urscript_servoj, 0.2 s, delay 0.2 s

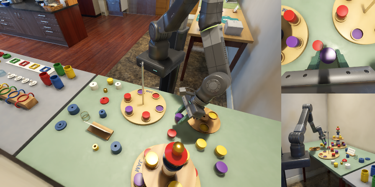R joints -63 54 84 -30 53 -51, 428 394 102, 30 -30 -91, -71 -70 0, 40. Torso joints 458. Base. Camera 799 498 626, -51 -48 -72, -66 75 -3
servoj([-1.0922, 0.9507, 1.4718, -0.5226, 0.9264, -0.8924])
rq_move(161)
set_torso([0.458])
set_base([0.000, 0.000, 0.0000])

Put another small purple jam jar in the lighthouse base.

servoj([-1.0238, 0.8651, 1.6945, -0.4769, 0.8846, -0.6313])
rq_move(187)
